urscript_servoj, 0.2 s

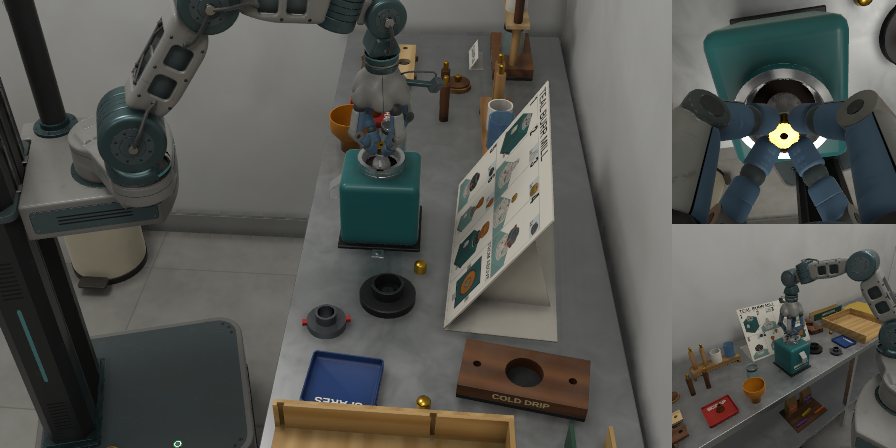R joints 65 -69 28 83 0 69 163, 564 -123 203, 0 0 -100, -93 -36 0, 17, tips 0 -18 156, 18 0 156, 0 18 156, -18 0 156. Torso joints 585. Base. Camera 288 -1358 1057, 11 76 -64, 98 -18 -3
servoj([1.1386, -1.1994, 0.4863, 1.4423, -0.0076, 1.2122, 2.8462])
rq_move(228)
set_thumb([0.000, -0.018, 0.156])
set_index([0.018, 0.000, 0.156])
set_middle([0.000, 0.018, 0.156])
set_ring([-0.018, 0.000, 0.156])
set_torso([0.585])
set_base([0.000, 0.000, 0.0000])

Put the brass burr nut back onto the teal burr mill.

servoj([1.1402, -1.1986, 0.4858, 1.4433, -0.0085, 1.2126, 2.8822])
rq_move(252)
set_thumb([0.000, -0.003, 0.148])
set_index([-0.009, 0.000, 0.139])
set_middle([0.000, -0.008, 0.141])
set_ring([0.008, 0.000, 0.140])
set_base([0.000, 0.000, -0.0003])
